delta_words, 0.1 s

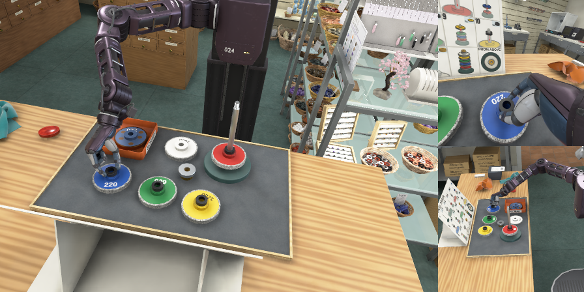R -231 615 571, 35 86 -38, -74 0 -67, 17, tips 13 17 104, 13 55 105, 6 38 53, -9 36 47, -18 35 43. Base. Camera 661, 6 66 75, 100 -10 0

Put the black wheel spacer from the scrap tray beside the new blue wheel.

R down 1 tipaway 0 open 4t500496500i500504500m500500500r500500500l500500500 B500500500
